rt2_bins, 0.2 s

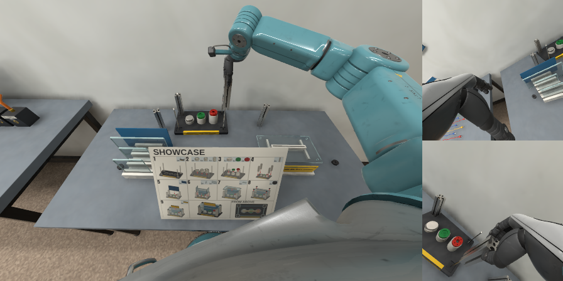R 617 -277 1090, 1 0 -100, 94 -33 1, 23, tips 15 27 124, 24 65 126, 6 65 125. L 424 377 1213, 0 0 -100, -100 0 0, 96, tips 15 12 123, 21 -106 124, 4 -106 125. Base. Head -20 52. Camera 127 -26 1391, 58 -21 -79, -34 -94 0

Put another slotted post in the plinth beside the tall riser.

0 128 128 124 128 128 126 233 128 128 128 128 128 128 128 128 128 128 128 128 128 128 128 0 128 128 128 128 128 128 128 128 128 128 128 128 128 128
